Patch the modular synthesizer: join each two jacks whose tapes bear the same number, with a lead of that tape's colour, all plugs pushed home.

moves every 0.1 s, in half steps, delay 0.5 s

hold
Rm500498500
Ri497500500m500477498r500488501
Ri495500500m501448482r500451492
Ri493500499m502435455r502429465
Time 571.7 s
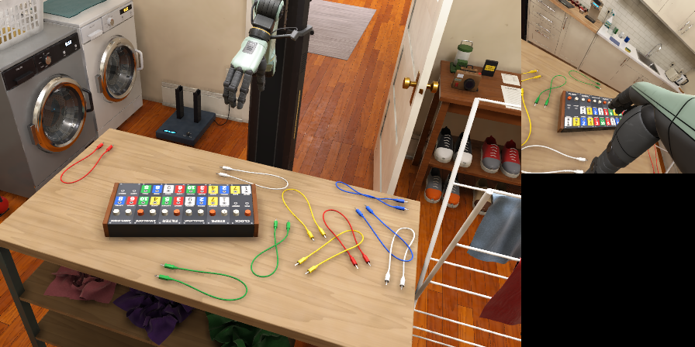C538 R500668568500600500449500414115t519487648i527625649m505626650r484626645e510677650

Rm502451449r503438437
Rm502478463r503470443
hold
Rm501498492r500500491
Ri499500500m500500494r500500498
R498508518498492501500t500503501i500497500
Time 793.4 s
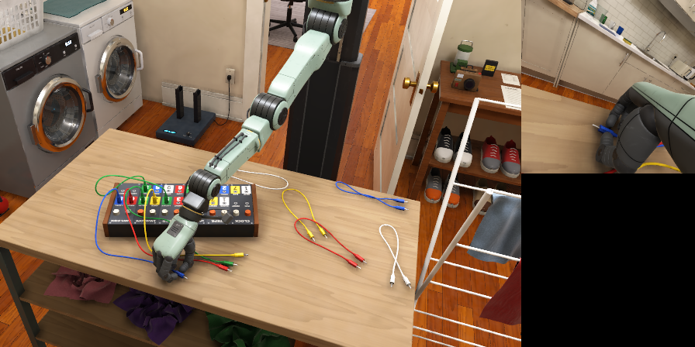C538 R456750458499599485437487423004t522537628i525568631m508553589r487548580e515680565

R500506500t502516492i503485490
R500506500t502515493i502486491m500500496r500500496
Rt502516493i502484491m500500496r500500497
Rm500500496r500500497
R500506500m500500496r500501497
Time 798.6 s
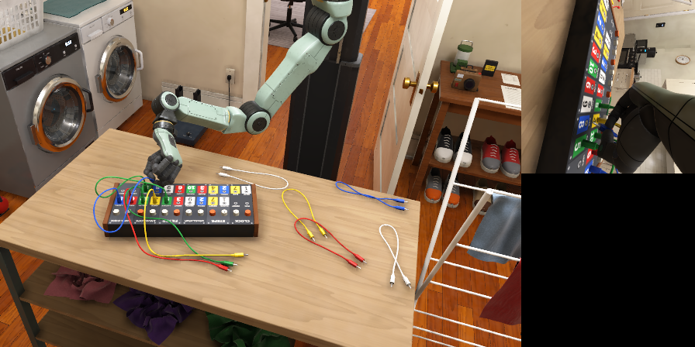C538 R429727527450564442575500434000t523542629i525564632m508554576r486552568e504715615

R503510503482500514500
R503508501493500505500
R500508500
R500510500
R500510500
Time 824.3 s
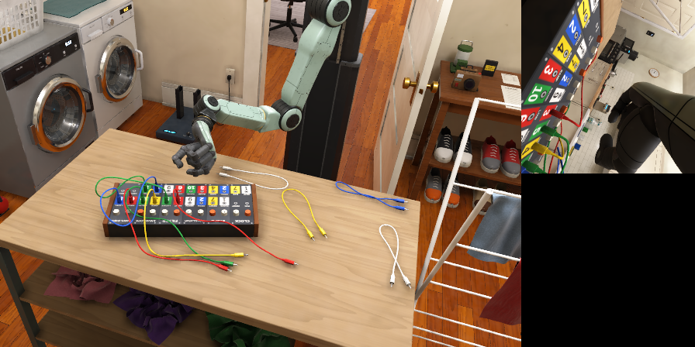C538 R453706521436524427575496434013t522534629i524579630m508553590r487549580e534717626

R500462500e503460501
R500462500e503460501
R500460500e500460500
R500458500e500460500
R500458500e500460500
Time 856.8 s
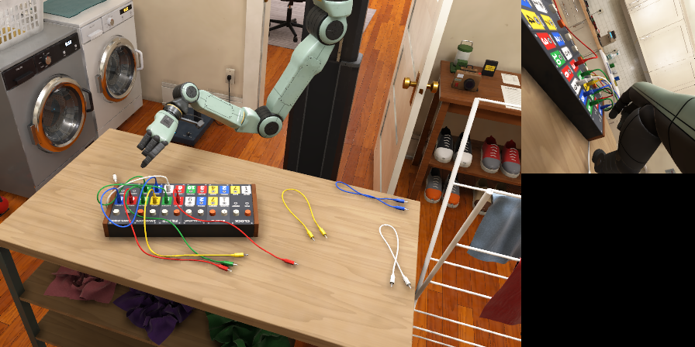C538 R419725554448581472496465406043t519514644i519599645m508552589r487549579e517726627

R475504508493524481500
R485504506496516491500
R494502502499508496500
hold
hold
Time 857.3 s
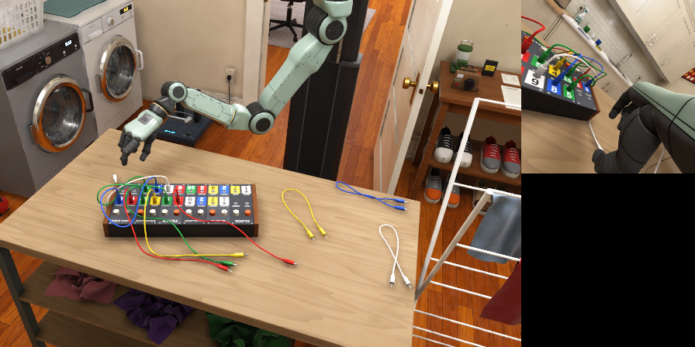C538 R407728558470593480450467420043t519514644i519599645m508552589r487549579e509721624

R500500500
R498500501t500501497i500498497
R493502503499506496500t501505490i501494491
R485502506496514491500t503508485i503492486
R475504508494522485500t503510488i503491489
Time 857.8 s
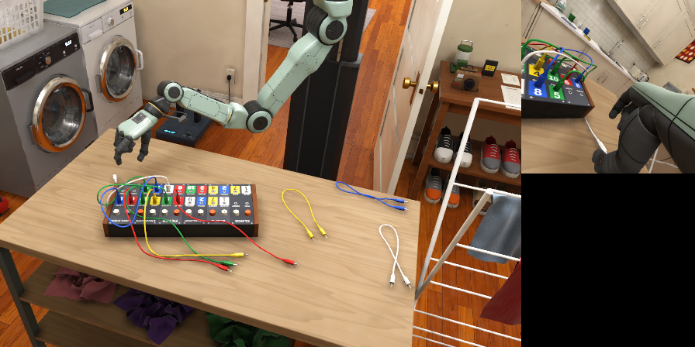C538 R405729559475595480440468426043t519514644i519599645m508552589r487549579e507719624

R466508511492528480500t502510494i502491494
R452512515490538476500t500510498i501490498
R443516518489544472500i501495500
R445524518492540475500i501495500
R453536517495532481500t500501500
R472544511498520490500
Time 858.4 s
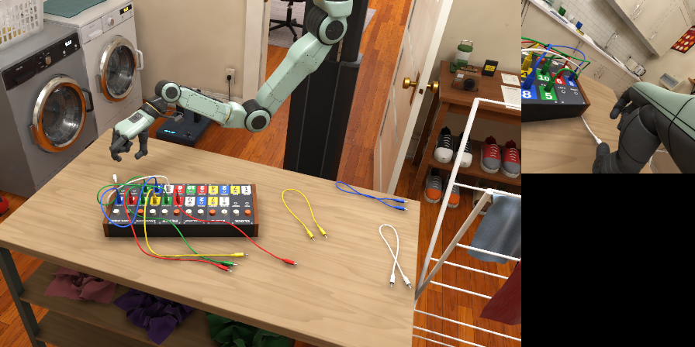C538 R401730560479596480431471434030t522522630i522590632m508552589r487549579e505718623

R491544506t501501500
R500528500t501500499i500497499
Rt501505498i501493497m500500497r500500498
Rt500501500i499500500m499500500r500500501
Ri500502501r500500501
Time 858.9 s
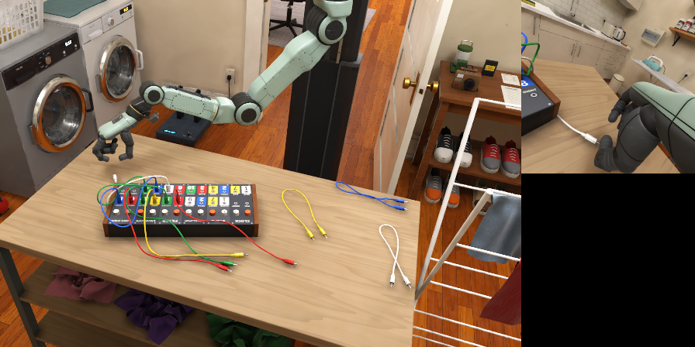C538 R388736564495597476408486464015t522532629i523580631m508552589r487549579e495709621

R501502497i499504502m500500502
R506516483498496501500
R513530467497494499500
R512532470
R507524480
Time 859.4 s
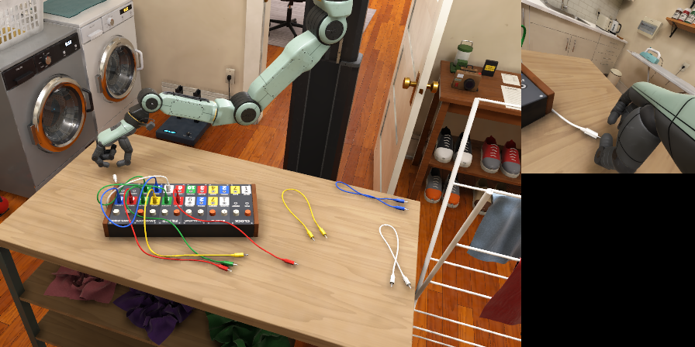C538 R387742565495597477407487467009t523535627i524575629m508552588r487549578e496710621

R503520492
R501516497
R500510500
R502506499
hold
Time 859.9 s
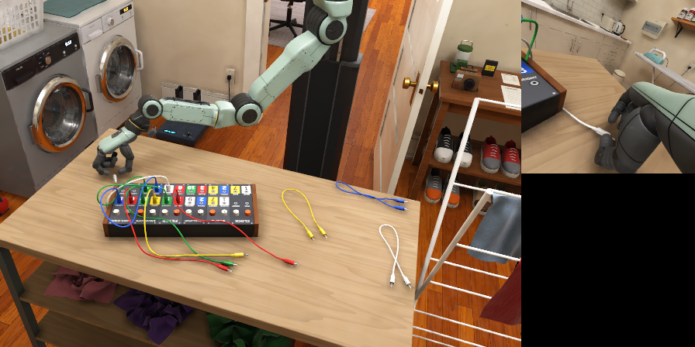C538 R389747560496597476407487464012t523534628i523579631m508552590r487549580e497710619

hold
Rt500499501
hold
Rt499501501i500498500
Rt500504501i501495500
hold
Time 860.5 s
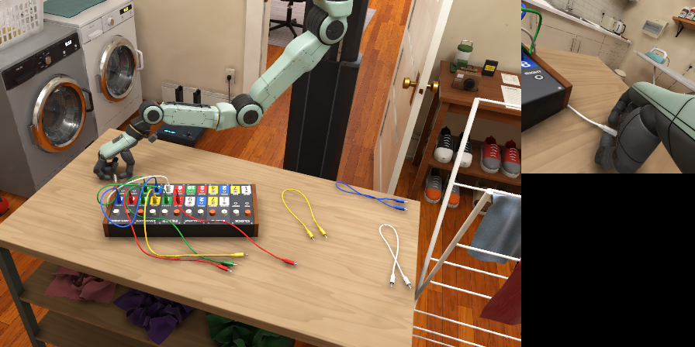C538 R389750559496597476407487464012t522534628i523579631m508552590r487549580e497711619

Ri501495500
Ri501495500
Rt499501500i500495500
Rt499502500i500495500
Rt500502501i500495500
Rt500503501i501495500
Rt500504501i500499500
Rt500502499i500497498
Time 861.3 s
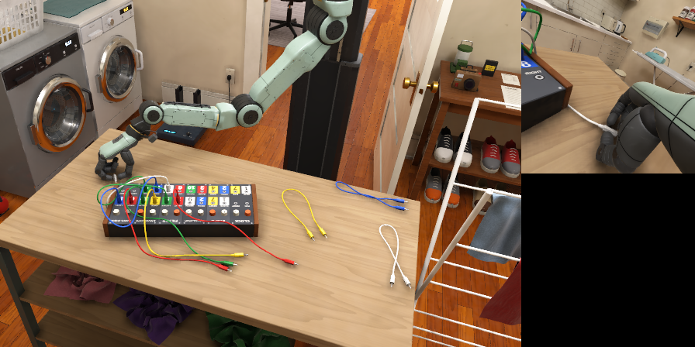C538 R390750559496597476407487464005t523538628i524572631m508552590r487549580e497711619

R500506500t500502498i500496497m500500498r500500498
Rt500503498i501494497m500500497r500500497
Ri501495498m500500497r500500497
Ri501496499m500500497r500500498
hold
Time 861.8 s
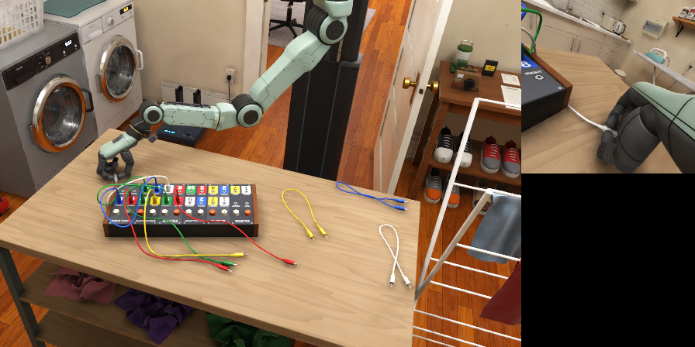C538 R390750559496597475407487464000t522541629i525567631m508552590r487549580e497711619

Rr500500499
R500506500
hold
R500496500
R500478500
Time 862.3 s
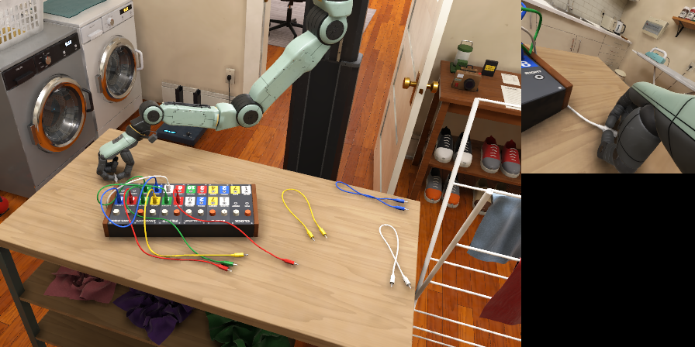C538 R389751558496597475407487464000t522541628i525566630m508552586r487549577e497711619

R500454500
R501424502t501505498i500495497m500500499r500500499
R501404502
R500400500t501507498i501494497r500501498
R500410504501502497500
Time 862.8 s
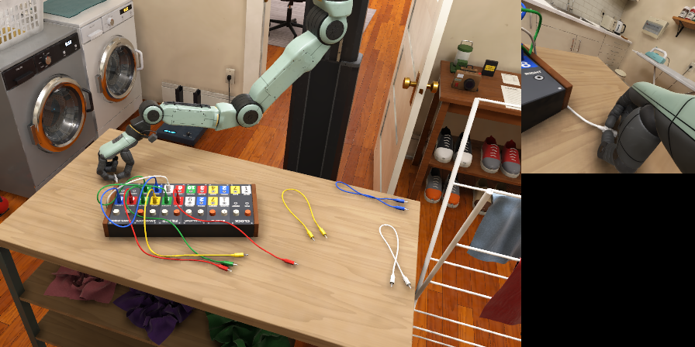C538 R389750558496597476407487464000t522541628i525566631m508552585r487549576e497711619

R501444525502514493500t501508497i501493496m500500498
R504482548503528490500i501491496r500500499
R509512556503540486500
R514526557502550482500t501509496i502490495m500500499r500500499
R517532549502554484500
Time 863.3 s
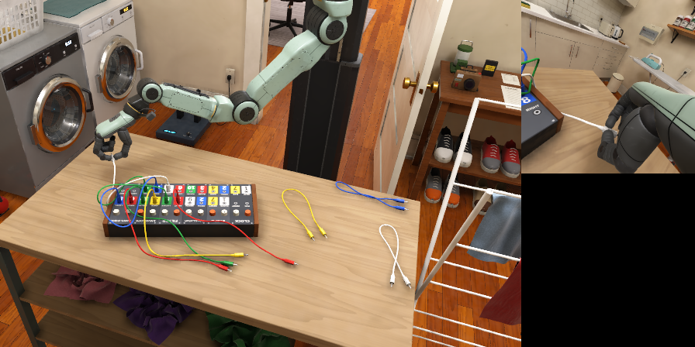C538 R390728559495597475407487465000t522541628i525566631m508552584r487549574e494707618

R520530539503556486500t501511495i502490493m500500498r500500498
R527528530506556487500
R530526522505556491500t502512495i503488493
R536528514507556495500
R542530507507558497500t502513494i502487492m500501499r500501499
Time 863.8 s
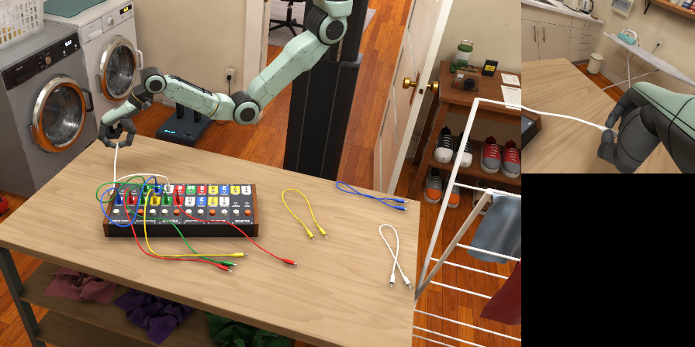C538 R392726572499597477400499498000t522542629i525565632m508552582r487550573e495708618

R551530497509558501500
R562532488510556504500t503515492i497488492m500501498r500501499
R578534474513550510500
R589534458514544514500t503516491i503486490m500500498r500500499
R590532449512530515500
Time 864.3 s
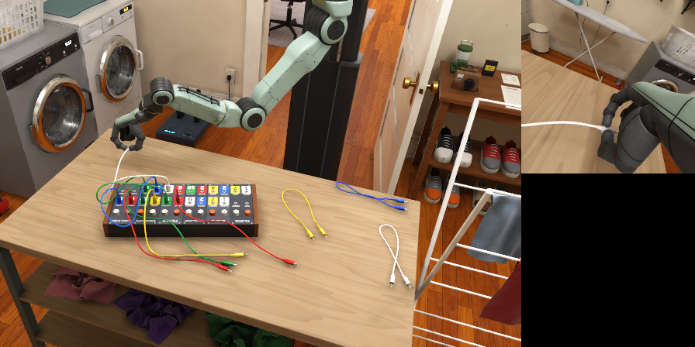C538 R400734579496598482413506550000t522542630i531563631m508552580r487550571e500711614

R585530447511518511500t503516491i501484489r500501498
R568530454507508506500
R551532465503502503500t503517491m500500499
R532528479t503516492i503485490m500501498r500500499
R518522486t502511494i501489492r500500499
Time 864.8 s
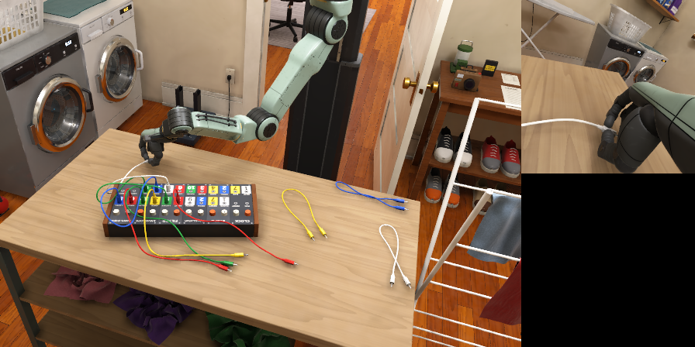C538 R419742573481598495446493584000t522542629i526565632m508554578r487551570e512716605

R507512495t502508496i501492495m500501498
Rm500500499
R500502500
hold
Rt501506497i501494496
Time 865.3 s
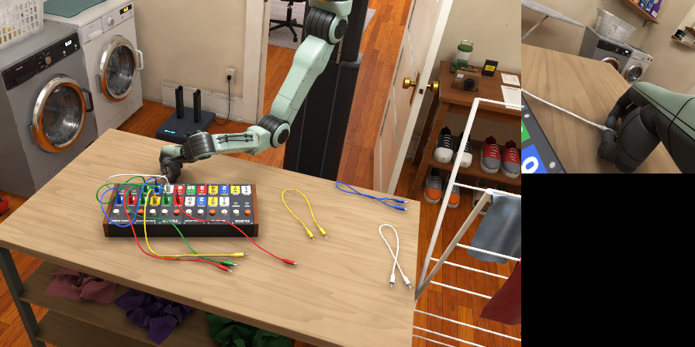C538 R433749564476597501451487586000t523542629i525565632m508554576r487552568e522719601

Rt500502499i500498499
Rt500499500i500501500
hold
Rt500499500i500501500
Rt500499500i500501500
Rt500496500i499503500
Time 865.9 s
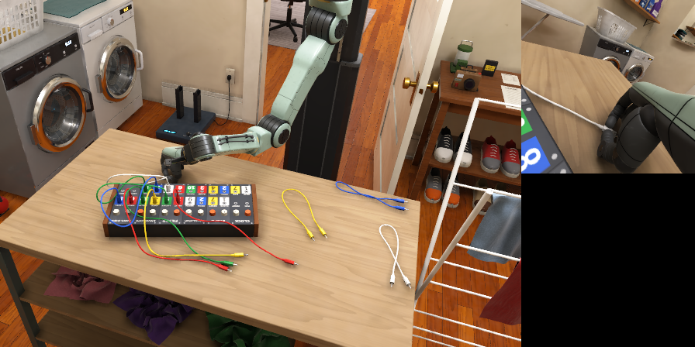C538 R433750564476597501451487586000t523542629i525565632m508554575r487552567e523719601

Rt500492501i499509499m500499504r500499503
Rt500488500i498514499m500499507r500499506
Rt500488501i499510499r500499507
Rt499490501i499504500m499500507r500499507
Rt499493501m499500507r500499506
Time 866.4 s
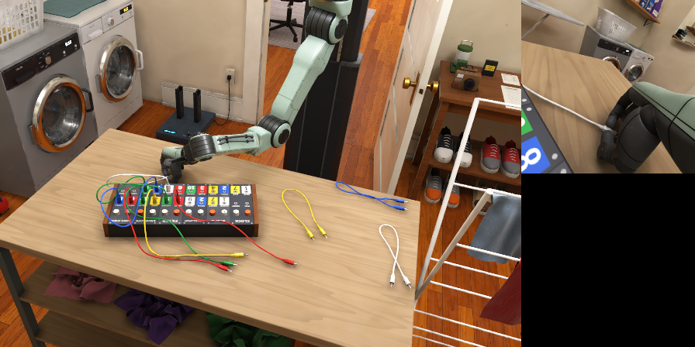C538 R433750564476597501451487586001t523540629i525567631m508554575r487552567e523719601

Rt499496500i500499500m500500506r500498505
Rm500499504
Rt499499500m500500502
Rt499500500
Rt499501500m500500501
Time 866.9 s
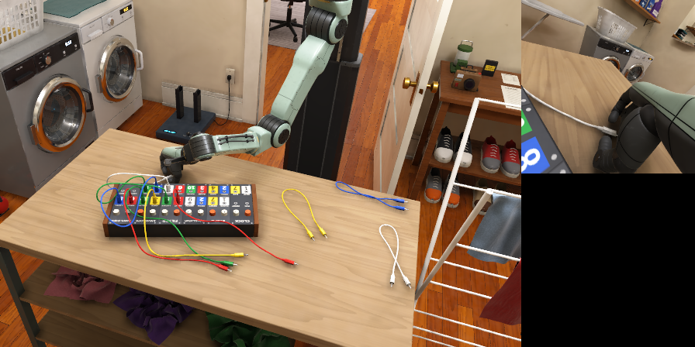C538 R433750564476597500451487586018t523529628i523580630m508553582r487550575e523719601

Rt500502500
hold
Rt500502500
Rt500502501
hold
Rt499501502
R500502500
hold
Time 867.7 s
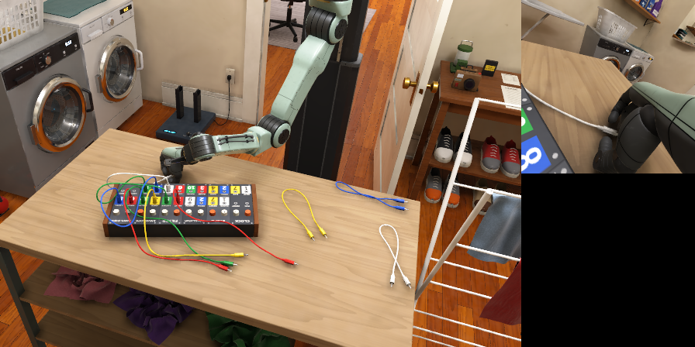C538 R433750564476597501451487586017t522529627i523579631m508552589r487548580e523719601

hold
R500502500t500500501
R500490500
R501476502t500499501
R509468505t499500500
R517468510t500501499
R526474516t500502499
R526480516t500503499
R517488510
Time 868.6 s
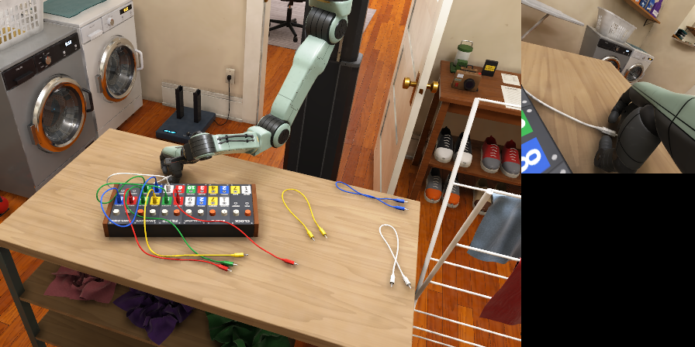C538 R433749564476597501451487586016t522531629i523579631m508552589r487548580e522719601

hold
hold
hold
R497486499500494496500
R495472498499486487500
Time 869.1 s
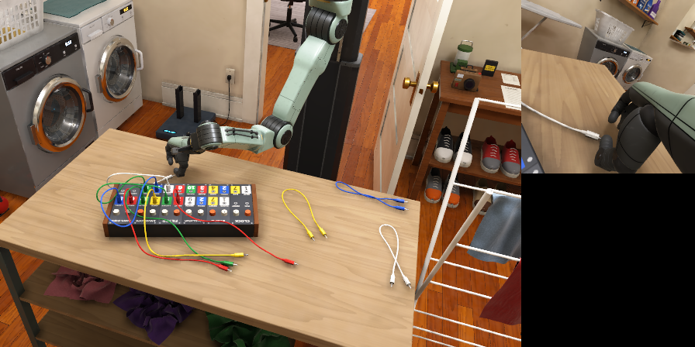C538 R439741567476597500451487586014t522533628i523579631m508552589r487548580e525721602

R490476497498476479500
R488490496498464473500
R485496495499456470500
R487496494499452470500
R490498496499450470500
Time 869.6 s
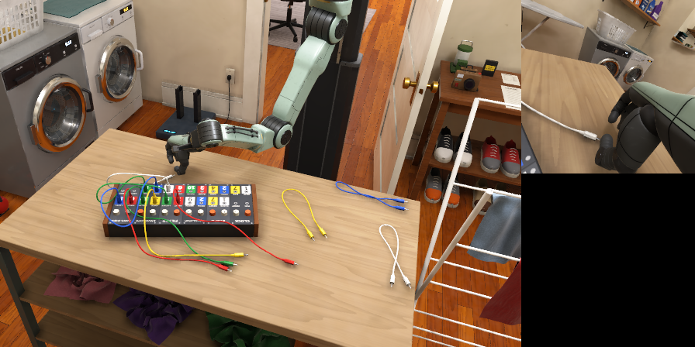C538 R439739567479598500447489584013t522534628i523579631m508552589r487548580e525721602

R490498496500448472500
R490496496500448474500
R490498496499448477500
R491498495498446479500
R491498495498446479500
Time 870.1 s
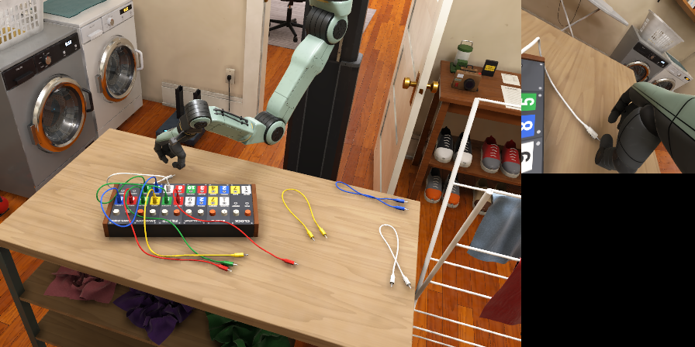C538 R437737566506600496419507558013t522534628i523579631m508552589r487548580e518718603

R493498494496446480500
R493498494495446483500
R493500494494444485500
R493498494492444486500
R493498494492446486500
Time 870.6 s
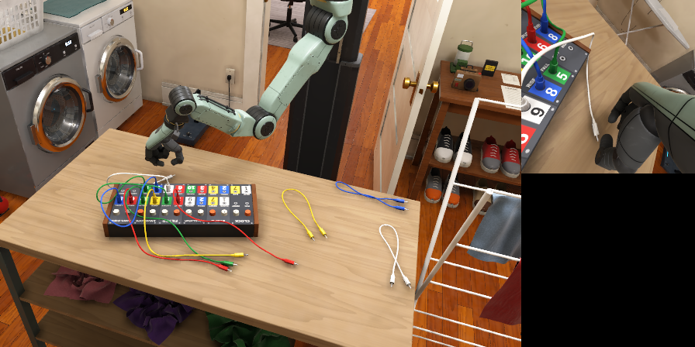C538 R435736564529595506405528512013t522534628i523579631m508552589r487548580e510714605

R494498496490446487500
R496498495487444488500
R496496495486444491500
R496496495484446491500
R497496497480446493500
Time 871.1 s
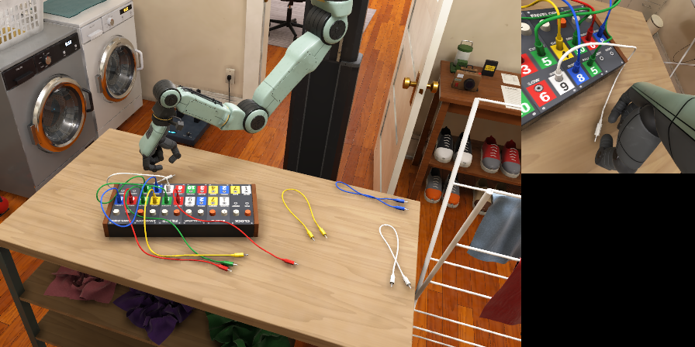C538 R434736563537591520418542462013t522534628i523579631m508552589r487548580e502709607

R497498497479446495500
R497498497478448498500
R497496497474450500500
R497496497472450500500
R495496498469452504500
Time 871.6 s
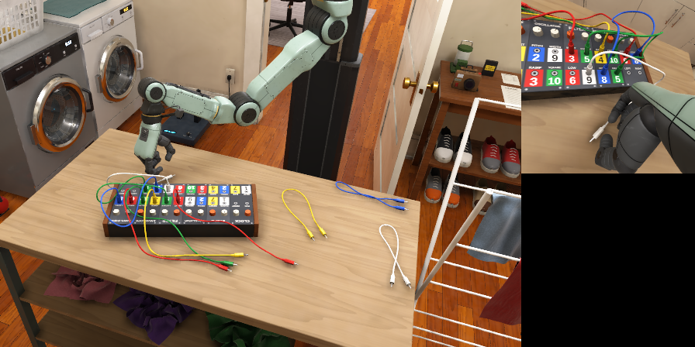C538 R432735562534590528450542425013t522534628i523579631m508552589r487548580e495704609

R495496498467452504500
R494496500465456505500
R493498498465460505500
R493510498469466504500
R493522498475474503500
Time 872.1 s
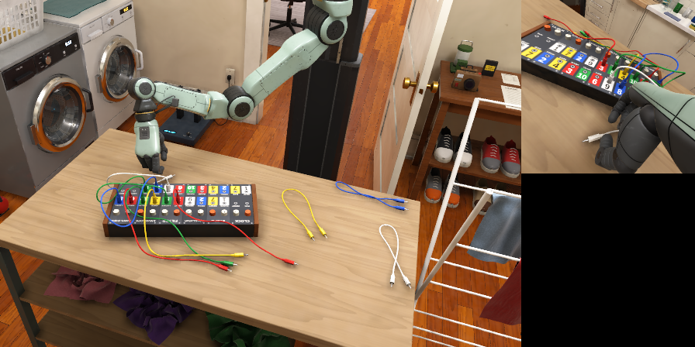C538 R431734561521596520500520402013t522534628i523579631m508552589r487548580e489700612

R497536499486486501500
R500542500
R500528500
hold
R500500500
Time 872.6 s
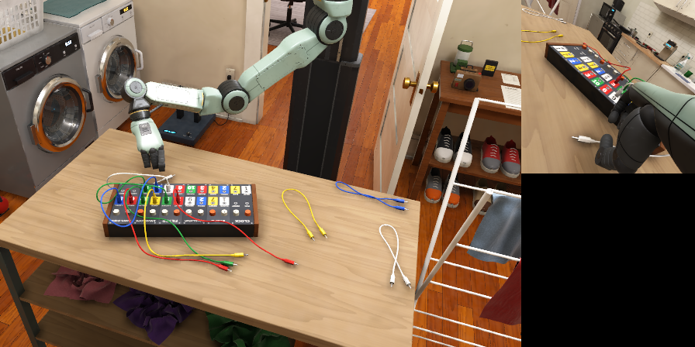C538 R428735559513599496537491408013t522534628i523579631m508552589r487548580e485696616

hold
R503502501
R516516507500496500500
R527530513500492500500
R524532512
R514524507
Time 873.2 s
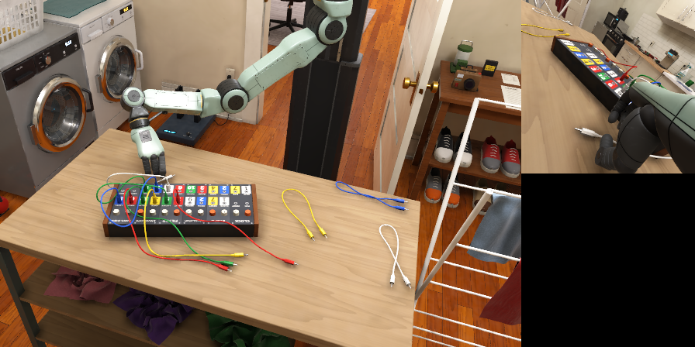C538 R428742559513599492540487409013t522534628i523579631m508552589r487548580e484696617

R508520503
R505516502
R503512501
R500506500
Rt501500501
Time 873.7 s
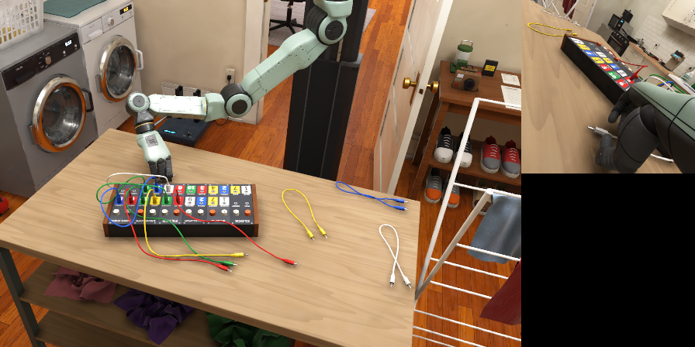C538 R432747561513599492544487411013t522534628i523579631m508552589r487548580e488701619

hold
Rt501499502
hold
Rt500500501i500498500
Rt500503501i501495500
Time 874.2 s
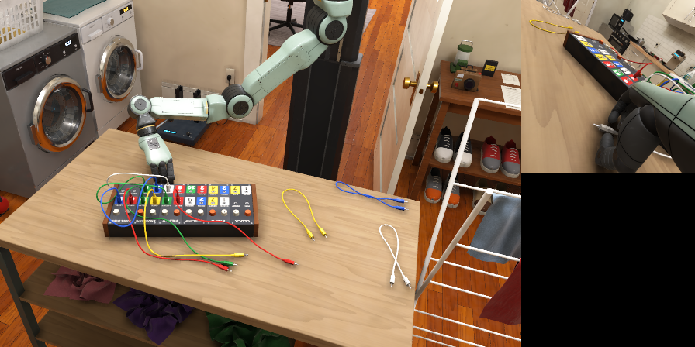C538 R433751562513599493543488411012t522535628i523579631m508552589r487548580e489702619

R502504499t500504501
R502502499i501495500
Ri500495500
Rt500501500i500495500
Rt500501500i500495500
Rt500502500i501495500
Rt500503500i501495500
Rt500504500i501495500
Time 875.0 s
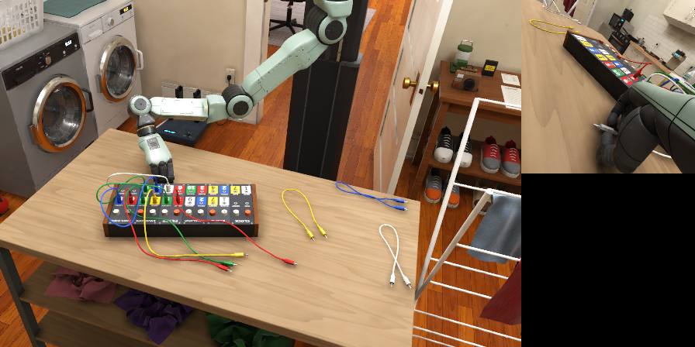C538 R433750562513599493543488411005t522538629i524574631m508552589r487548580e489702619

Rt500502499i500497498
Rt501508496i501492494m500500497r500501497
Rt502514493i503487491m500500496r500500496
R500502500t502515492i503486491
Rt502516493i503485491m500500496r500500497
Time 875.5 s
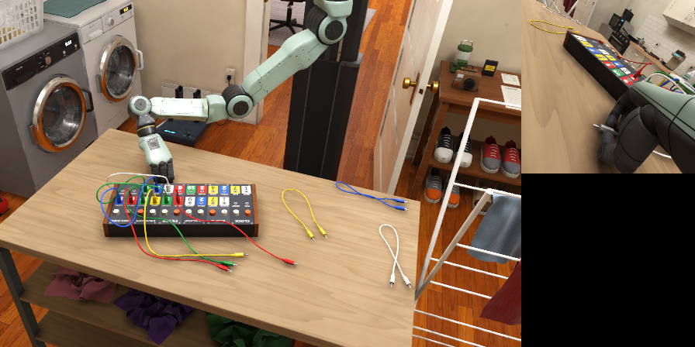C538 R433751562513599493543488411000t522541628i525567631m508552589r487548580e489702619

R500502500i503484491m500500496r500500497
Rm500500496r500500497
Rm500500496r500501497
Rm500500496r500501497
hold
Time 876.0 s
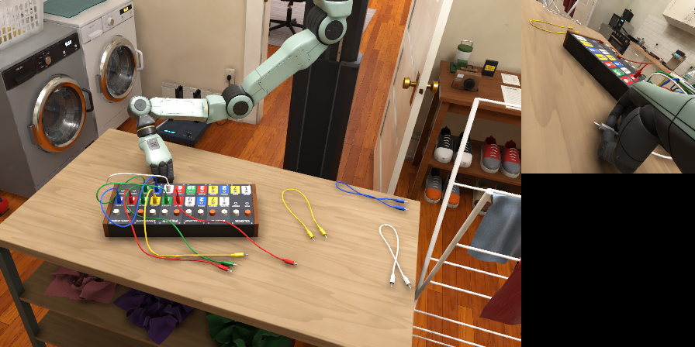C538 R433751562513599493543488411000t522543627i525566630m508552586r487548576e489702619

Rm500500497r500501497
hold
Rm500501498r500501498
Rr500501498
hold
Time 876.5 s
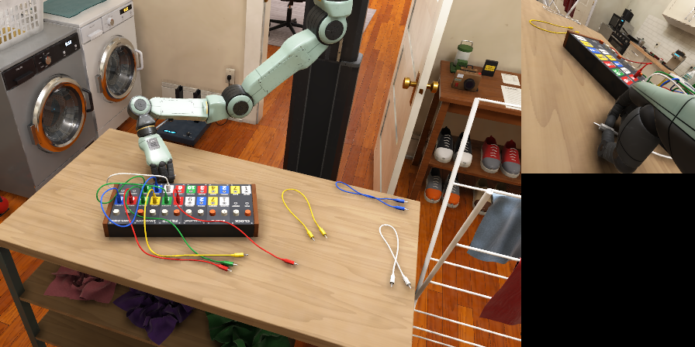C538 R433751562513599493543488411000t523543628i526566631m508553579r487549571e489702619

R500496500t502518490i503482488
R501478497t503522487i504478484
R502454493t503523486i504477483
R503426486t504524486i506476483
R506410476r500501500
R515412457500496504500
R527422438496490512500
